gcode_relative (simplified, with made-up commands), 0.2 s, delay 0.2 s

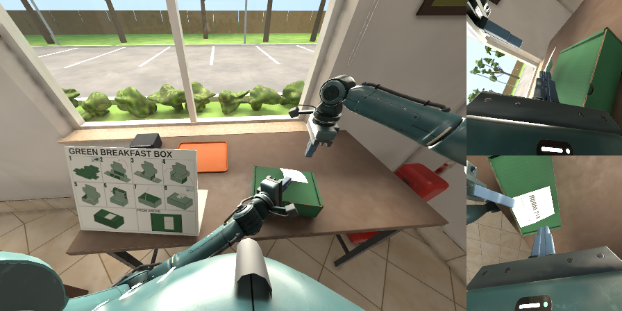R 531 -215 223, 0 1 -100, 100 -8 0, 0. L 465 -148 149, 76 -64 -11, -27 -16 -95, 0. Base. Head 5 42. Camera 113 7 570, 74 6 -67, 8 -100 0

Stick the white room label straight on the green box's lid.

T2 G91 G1 X-0.5 Y0.4 Z-0.2 A-0.4 B-0.1 C-0.2 S0.0
